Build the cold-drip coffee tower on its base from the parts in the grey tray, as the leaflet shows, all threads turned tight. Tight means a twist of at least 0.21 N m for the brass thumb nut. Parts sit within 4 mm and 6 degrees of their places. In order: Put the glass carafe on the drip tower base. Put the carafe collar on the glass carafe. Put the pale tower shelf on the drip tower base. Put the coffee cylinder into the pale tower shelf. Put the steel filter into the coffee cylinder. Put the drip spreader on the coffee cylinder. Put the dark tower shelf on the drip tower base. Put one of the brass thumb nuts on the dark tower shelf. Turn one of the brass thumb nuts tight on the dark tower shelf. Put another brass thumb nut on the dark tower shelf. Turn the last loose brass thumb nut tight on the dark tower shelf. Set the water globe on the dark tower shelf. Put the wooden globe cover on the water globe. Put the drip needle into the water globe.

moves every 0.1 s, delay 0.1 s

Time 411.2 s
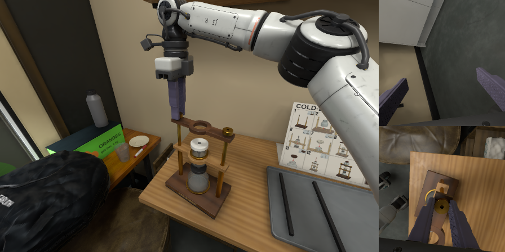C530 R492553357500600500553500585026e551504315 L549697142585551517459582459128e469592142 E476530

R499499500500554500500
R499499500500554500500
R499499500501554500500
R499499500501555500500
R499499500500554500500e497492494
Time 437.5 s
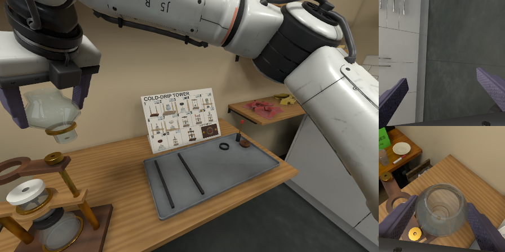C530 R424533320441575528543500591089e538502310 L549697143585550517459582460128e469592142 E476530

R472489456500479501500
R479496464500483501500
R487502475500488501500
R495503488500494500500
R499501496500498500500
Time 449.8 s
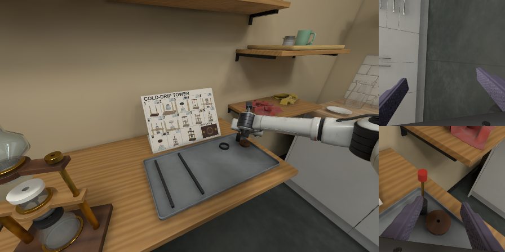C530 R578606414537561570588500453070e601545312 L549697143585550517459582460128e469592142 E476530

R501533501
R500527500
R500519499
R500510500
hold
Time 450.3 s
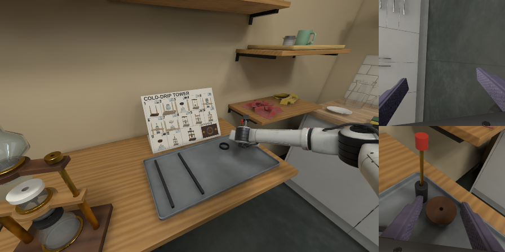C530 R578620414538561569588500453070e598550314 L549697143585551517459582460128e469592142 E476530

R499500500
R499499500500500500460
R500499500500500500460
R500500500500500500460
R500500500500500500460
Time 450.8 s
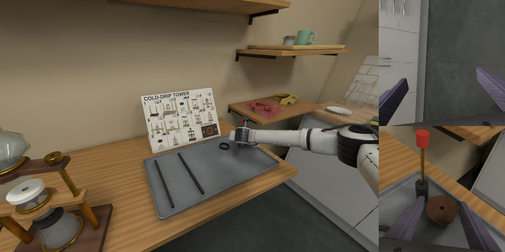C530 R578620414538561570588499453055e598550314 L549697143585551517459582460128e469592142 E476530

R500500500500500500490
R500500500500500500490
R500500500500500500490
hold
hold
hold
hold
hold
R500500500500500500515
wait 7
R500489500
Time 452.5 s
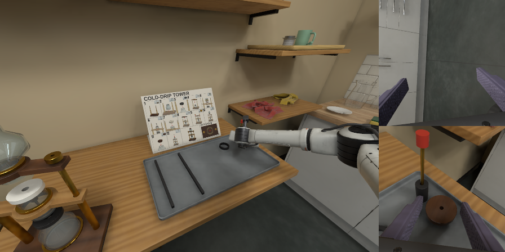C530 R578620414538561570588499453070e598550314 L549697143585551517459582460128e469592142 E476530

R500478500e506488497
R500471500
R501470500
R500472500
R500478500
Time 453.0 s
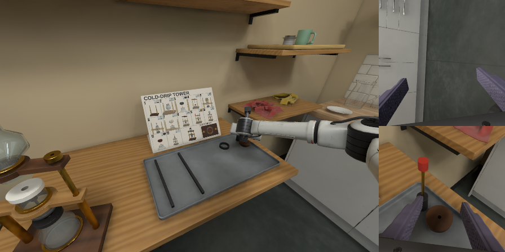C530 R578610414537561570588500453070e601545313 L549696143585551517459582460128e469591141 E476530

R500487500
R500496500500500501500
hold
hold
R500513500
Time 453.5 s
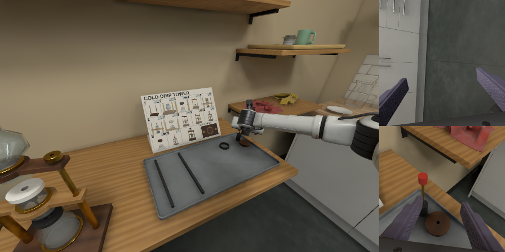C530 R578602414537562570588500453070e602544312 L549696142585551517459582459128e469591141 E476530

R500526500
R500533500
R500532500
R500527500
R500519500e494502503
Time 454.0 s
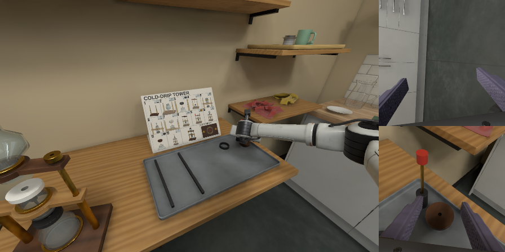C530 R578615414537562569588500453070e600548313 L549696143585551517459582460128e469591141 E476530

R500509500e496500502
R499502500
hold
R500499500500500500460
R500500500500500500460
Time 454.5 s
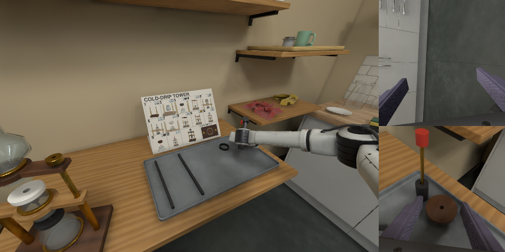C530 R578621414537562570588500453070e598551314 L549698143585551517459582460128e469593143 E476530

R500500500500500500460
hold
R500500500500500500460
R500500500500500500490
R500500500500500500490
R500500500500500500490
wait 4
R500488500
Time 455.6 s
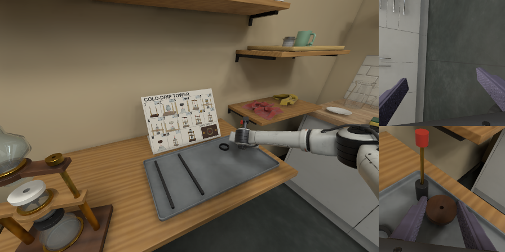C530 R578621414537562570588500453055e598551314 L549698143585551517459582460128e469593143 E476530

R499476499500499500500
R493473496500496500500
R485476492500492500500
R473476485500489500500
R464475478500488500500
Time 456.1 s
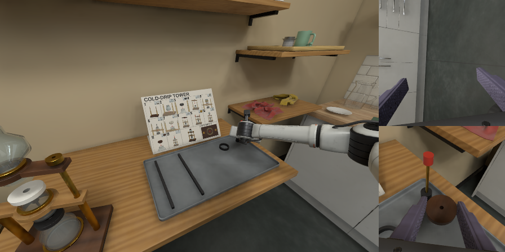C530 R576612413534561571590500457055e602547311 L549698143585551517459582460128e469593143 E476530

R460476474500488500500
R458477474500488500500e505491496 Le500500499
R457477473499488500500e501490498
R457477473499488500500e500492500
R457478473500487500500e498494501
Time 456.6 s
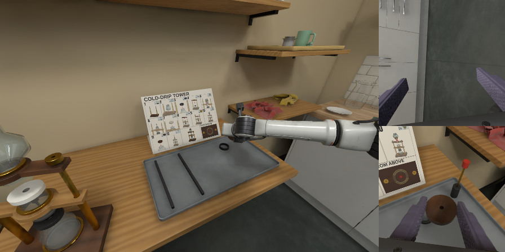C530 R553597398515561577598500481055e607542308 L549697143585551517459582460128e469593142 E476530

R457478472500487500500e497494502
R458478472500487500500e495493503
R457477472500487500500e492491505
R458478472499487500500e490490506
R458478472499487500500
